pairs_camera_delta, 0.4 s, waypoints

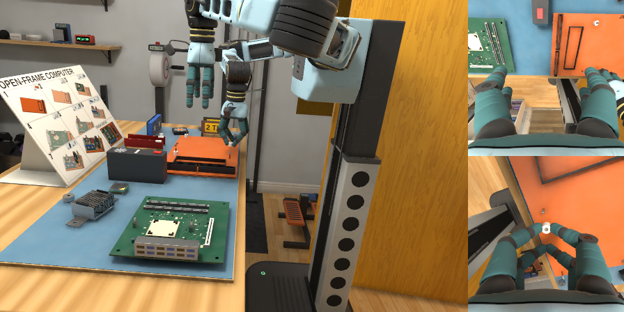R -4 -51 1066, -7 93 35, -95 -17 26, 8, tips 19 -11 131, 19 12 130, -19 6 128, -19 -6 128. L -84 -148 820, -6 93 35, 3 -35 94, 112, tips 19 66 131, 19 -66 131, -19 -66 131, -19 66 131. Base. Camera 396, 6 -93 -35

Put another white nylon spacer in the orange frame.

R: position x=+3 y=+1 z=-1 rotation rx=-0.2 ry=-0.7 rz=-0.5 grip=-8 thumb thumb_x=+0 thumb_y=+10 thumb_z=-4 index index_x=+0 index_y=-16 index_z=-8 middle middle_x=+0 middle_y=-7 middle_z=-3 ring ring_x=+0 ring_y=+8 ring_z=-4 | L: position x=+0 y=+0 z=+0 | base forward=+0 left=+0 turn_left=+0.0
